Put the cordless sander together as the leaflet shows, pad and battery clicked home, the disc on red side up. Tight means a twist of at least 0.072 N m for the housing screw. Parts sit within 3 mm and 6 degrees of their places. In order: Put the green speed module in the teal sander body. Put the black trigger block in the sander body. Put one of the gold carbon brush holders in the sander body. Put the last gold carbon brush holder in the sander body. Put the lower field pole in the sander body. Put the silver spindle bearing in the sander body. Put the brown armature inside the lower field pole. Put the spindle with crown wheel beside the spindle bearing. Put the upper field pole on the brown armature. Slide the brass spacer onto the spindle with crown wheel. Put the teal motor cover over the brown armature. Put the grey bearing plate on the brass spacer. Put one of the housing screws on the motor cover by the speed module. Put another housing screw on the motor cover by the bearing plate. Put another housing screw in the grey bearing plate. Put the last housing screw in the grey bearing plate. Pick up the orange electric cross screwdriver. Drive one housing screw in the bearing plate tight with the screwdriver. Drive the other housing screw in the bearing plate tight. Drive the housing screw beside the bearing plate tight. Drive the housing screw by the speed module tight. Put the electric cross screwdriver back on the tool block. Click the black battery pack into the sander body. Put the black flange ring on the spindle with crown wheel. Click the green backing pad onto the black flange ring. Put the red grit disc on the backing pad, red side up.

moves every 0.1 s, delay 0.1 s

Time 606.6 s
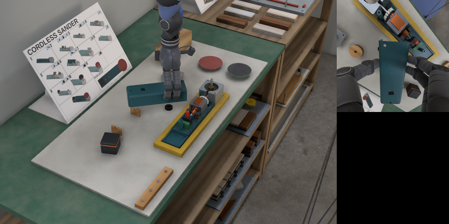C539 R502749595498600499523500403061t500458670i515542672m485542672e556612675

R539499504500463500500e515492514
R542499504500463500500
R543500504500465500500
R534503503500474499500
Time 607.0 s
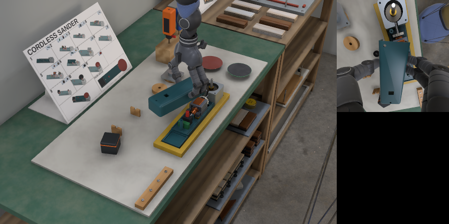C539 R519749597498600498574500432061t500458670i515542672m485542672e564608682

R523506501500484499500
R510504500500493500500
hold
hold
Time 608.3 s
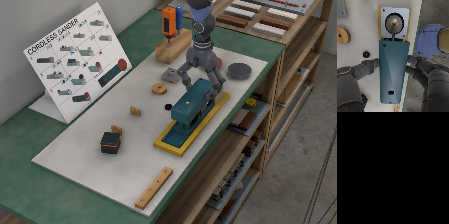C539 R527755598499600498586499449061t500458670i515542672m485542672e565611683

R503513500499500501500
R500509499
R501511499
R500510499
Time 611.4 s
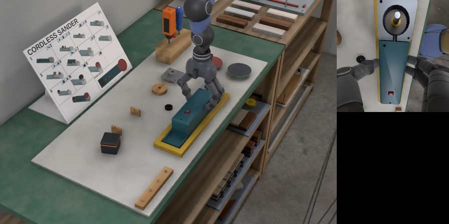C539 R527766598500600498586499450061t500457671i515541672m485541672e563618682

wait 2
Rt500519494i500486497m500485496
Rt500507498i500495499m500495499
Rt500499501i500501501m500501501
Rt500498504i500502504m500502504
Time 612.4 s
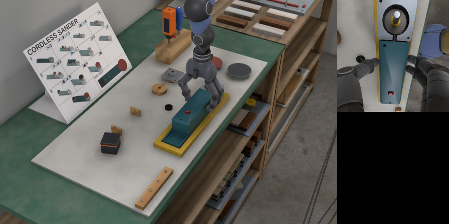C539 R527766598500600498587499450073t500451677i515547678m485547678e563618682

Ri500503500m500503500
hold
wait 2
R500496499
R500493499
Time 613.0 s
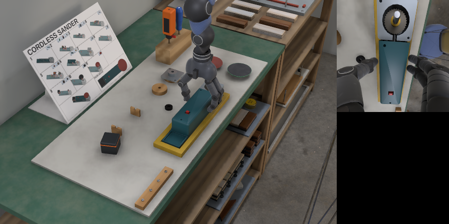C539 R527766598500600498587499450078t500449677i515550678m485550678e563618682

R501489499e500492502
R501486499
R501482498
R501480499
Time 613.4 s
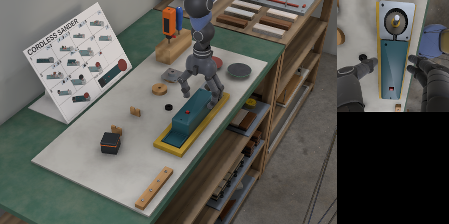C539 R527760598500600498587499450078t500449677i515550678m485550678e564614682

R501486499
hold
hold
hold
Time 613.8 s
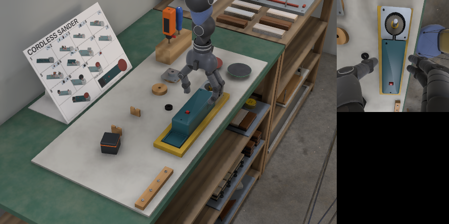C539 R527757598500600498587499450078t500449677i515550678m485550678e565612683

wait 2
Rt500497500i500503500m500502500
Rt500488502i500512502m500512502
Rt500473503i500526503m500525503
Rt500469501i500529501m500534500
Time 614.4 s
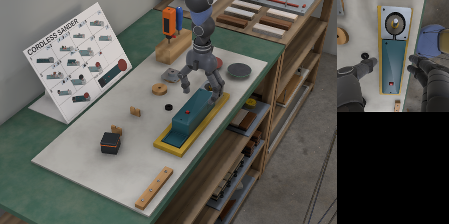C539 R527757598500600498587499450086t500445678i515553679m485553679e565612683

Rt500475498i500527498m500524498
Rt500486497i500517497m500516497
Rt500491497
hold
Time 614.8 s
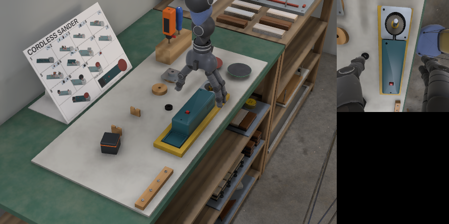C539 R527757598500600498587499450152t500412678i515587679m485586679e565612683

Rt500498499
R500492501t500509500i500492500m500492500
R498482505t500513500i500488500m500488500
R493476516t500512500i500489500m500489500
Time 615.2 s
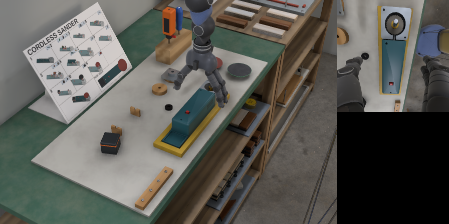C539 R527756599500600498587499450152t500410677i515588679m485588679e565612683

R488477532t500509499i500490499m500490499
R483483544t500507500i500489500m500490500e532500525
R481491549501500500500t500506500i500489500m500489500e530506522
R480497551t500506500i500489500m500489500e524503517
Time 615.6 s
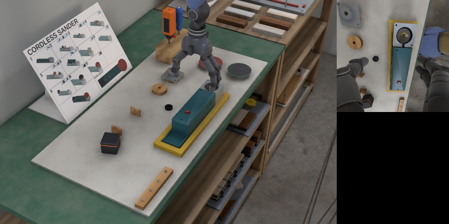C539 R522748610500600498587499450125t500425676i515572678m485573678e574608690

R480499550t500507500i500489500m500489500
R478497550t500507500i500489500m500489500
R480501549502500500500t500508500i500488500m500489500
R480502550t500508500i500488500m500489500
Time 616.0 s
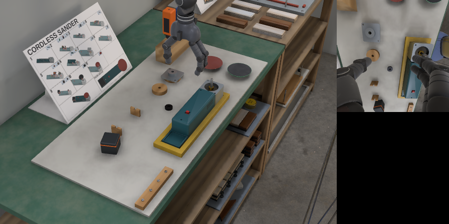C539 R513747632500600498587499450103t500433677i515559678m485559678e583608697

R481509549t500509500i500488500m500489500e505503503
R484522542t500509500i500488500m500488500
R487536531t500509500i500488500m500488500
R493539517t500509500i500488500m500488500
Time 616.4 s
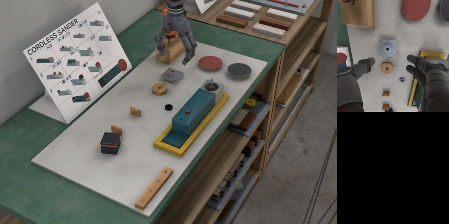C539 R504754654501600499587499450076t500445677i515543678m485544678e585612698

R498533506t500511500i500495500m500495500e497530498
R501519500t500512500i500495500m500494500e500526500
R502507498501500501500t500512500
Rt500501500m500498500
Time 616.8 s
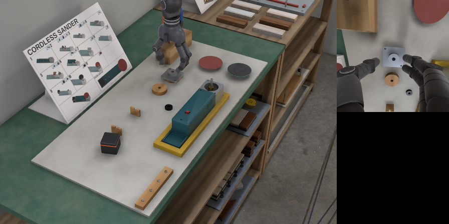C539 R503766657501600499587499450054t500458677i515534678m485535679e584620697

R501498498t500508498i500492498m500491498
Rt500504500i500499500m500499500
Rt500505500i500501500
Rt500505500i500499500m500498500
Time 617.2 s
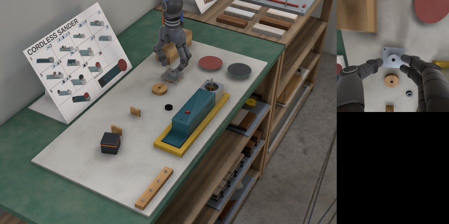C539 R503766657500600500587500450042t500464676i515529677m485529678e584620697

R500498498t500501500i500502500m500501500
R500498498
hold
hold
Rm500501500
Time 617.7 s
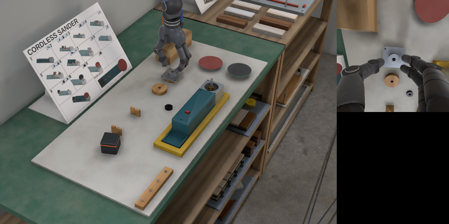C539 R502766657500600500587500450043t500466676i515532678m485532678e584620697

R501500499
R501504499
R501509499
R501511499
R500509499
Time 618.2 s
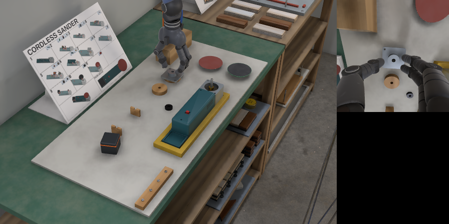C539 R503769657500600500587500450043t500466676i515532678m485532678e583622697

R500506499
R501503499
hold
R501499499
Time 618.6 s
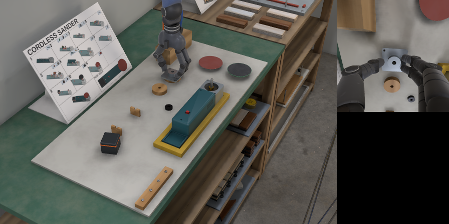C539 R502772657500600500587500450043t500466676i515532678m485532678e583624696

hold
hold
Rt500504500i500495500m500495500
hold
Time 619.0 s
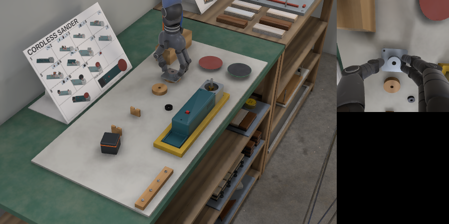C539 R502773657500600500587500450042t500467676i515531678m485532678e583624696

Rt500504500m500495500
Rt500504500i500495500m500495500
Rt500504500m500495500
Rt500504500i500496500m500495500
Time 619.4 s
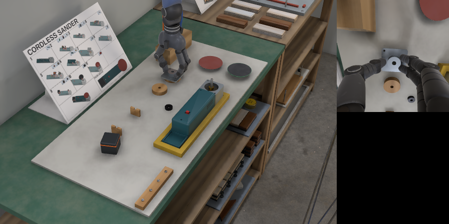C539 R502773657500600500587500450031t500472676i515526678m485526678e583624696

Rt500504500i500495500m500495500
Rt500499500m500500499
Rt500503499i500498499m500497499
Rt500509497i500495498m500493498
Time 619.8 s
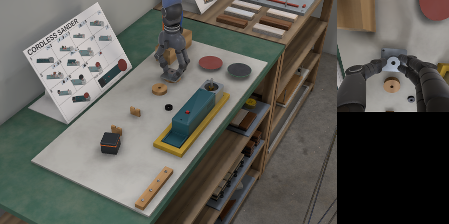C539 R502772657500600500587500450028t500472677i515523678m485524678e583624696

Rt500515495i500491497m500489497
Rt500516494i500490496m500488496
Ri500489496
Rt500515495
hold
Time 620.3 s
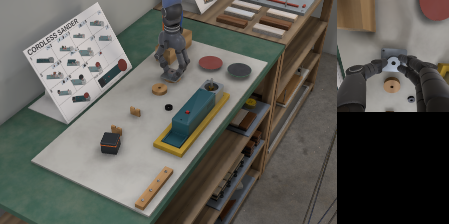C539 R502773657500600500587500450025t500475676i515522677m485523678e583624696

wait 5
R502496499
R502495499
R501492499
R500491498
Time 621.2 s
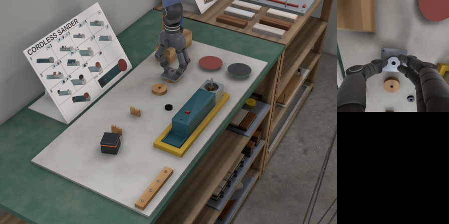C539 R503771657500600500587500450025t500475676i515522677m485523678e584623697

R500490498
R501491499
R501493499
hold
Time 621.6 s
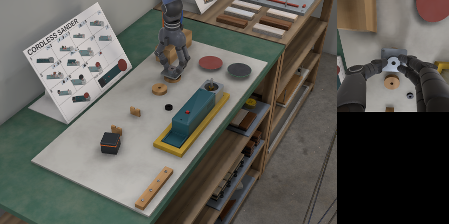C539 R503769657500600500587500450025t500475676i515522677m485523678e584622697

hold
hold
R502486498
R504473496
R509461490e509481506
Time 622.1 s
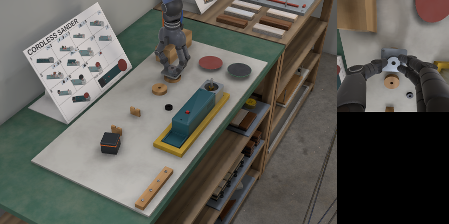C539 R503767657500600500587500450025t500475676i515522677m485523678e585621697

R516459482
R524463472
R531475466
R535484462
